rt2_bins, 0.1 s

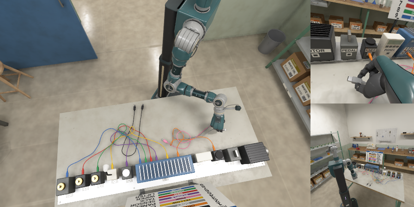R 478 -324 78, 40 7 -91, 17 -99 0, 4, tips 17 32 125, 19 57 126, 7 45 62, -10 43 56, -22 42 51. Base. Camera 224 -774 1142, -19 34 -92, 87 50 1

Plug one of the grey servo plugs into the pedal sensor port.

0 130 127 127 127 128 107 255 129 130 127 129 126 127 128 128 128 128 128 128 128 128 128 128 128 128
